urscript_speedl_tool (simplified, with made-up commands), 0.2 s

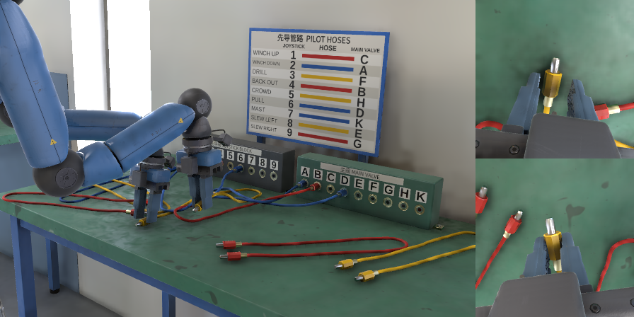R -72 400 1147, 8 100 -3, -83 8 54, 17. L -220 471 1243, -11 98 -14, -81 -1 59, 34. Base. Camera 495, 1 25 97, 100 -2 0

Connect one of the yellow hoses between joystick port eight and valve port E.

right: speedl(in_tool([0.000, 0.000, 0.000, 0.00, 0.00, 0.00]), a=5)
right: rq_move(254)
left: speedl(in_tool([-0.007, -0.001, 0.035, 0.00, 0.00, 0.00]), a=5)
left: rq_move(162)
set_base([0.000, 0.000, 0.00])
